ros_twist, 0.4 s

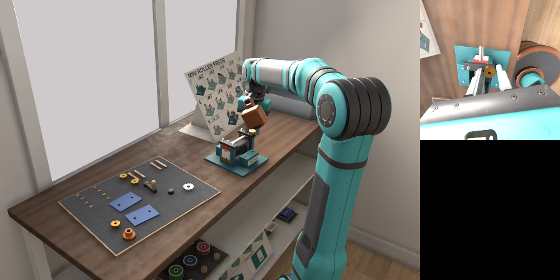R 369 -408 115, 0 0 -100, -100 -3 0, 29. Camera 32 795 740, 34 -81 -47, -92 -39 2

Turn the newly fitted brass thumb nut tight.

twist: {linear: {x: -0.001, y: 0.000, z: -0.001}, angular: {x: 0.00, y: 0.00, z: -0.04}}
gripper: {position: 0.012}
